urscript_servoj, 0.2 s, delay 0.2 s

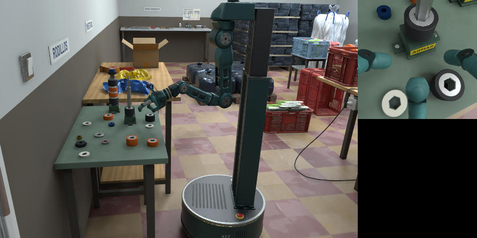R joints -21 -12 129 2 -47 131, 476 85 83, 71 -21 -67, -51 -82 -27, 59, tips 0 -44 145, 41 24 152, 19 -11 99. Torso joints 599. Base. Camera 214 1639 636, 5 -93 -36, -100 -6 2
servoj([-0.3701, -0.2146, 2.2508, 0.0341, -0.8124, 2.2925])
rq_move(153)
set_thumb([0.000, -0.044, 0.145])
set_index([0.041, 0.024, 0.152])
set_middle([0.019, -0.011, 0.099])
set_torso([0.599])
set_base([0.000, 0.000, 0.0000])

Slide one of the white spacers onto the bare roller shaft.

servoj([-0.6322, -0.2554, 2.3097, -0.2405, -0.9618, 2.6200])
set_index([0.041, 0.023, 0.153])
set_middle([0.019, -0.010, 0.099])
